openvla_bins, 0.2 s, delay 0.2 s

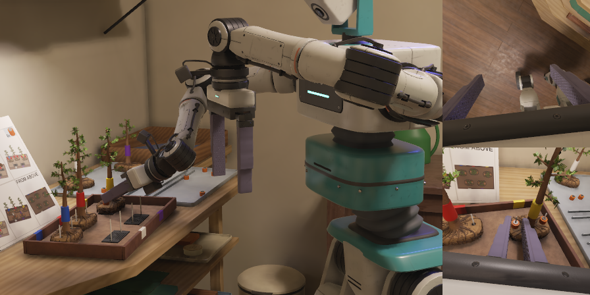R -284 125 1891, -72 41 56, 54 -18 82, 20. L 18 55 1357, 2 98 20, -33 -18 93, 128. Base. Camera 559, -2 -98 -20

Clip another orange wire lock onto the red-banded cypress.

148 115 147 128 131 129 47 128 128 128 128 128 128 255 128 128 128
